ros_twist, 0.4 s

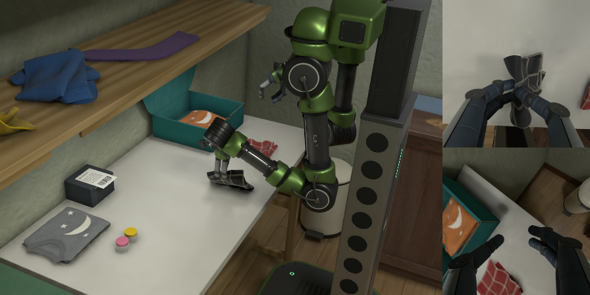R 411 -385 128, 40 -7 -91, -69 -68 -25, 40, tips 0 -29 145, 12 28 147, -12 28 147. L 349 154 77, 8 -16 -98, 17 -97 17, 0, tips 0 7 142, 12 -9 145, -12 -8 145. Base. Camera -304 1533 1040, 38 -78 -49, -89 -45 3

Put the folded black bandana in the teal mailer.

right_twist: {linear: {x: 0.000, y: 0.000, z: 0.000}, angular: {x: 0.00, y: 0.00, z: 0.00}}
right_gripper: {position: 0.040}
right_thumb: {thumb_x: 0.000, thumb_y: 0.000, thumb_z: 0.000}
right_index: {index_x: 0.000, index_y: 0.000, index_z: 0.000}
right_middle: {middle_x: 0.000, middle_y: 0.000, middle_z: 0.000}
left_twist: {linear: {x: 0.005, y: -0.008, z: 0.026}, angular: {x: -0.08, y: -0.01, z: -0.03}}
left_gripper: {position: 0.000}
left_thumb: {thumb_x: 0.000, thumb_y: 0.000, thumb_z: 0.000}
left_index: {index_x: 0.000, index_y: 0.003, index_z: 0.000}
left_middle: {middle_x: 0.000, middle_y: 0.000, middle_z: 0.000}
cmd_vel: {linear: {x: 0.000, y: 0.000}, angular: {z: 0.000}}
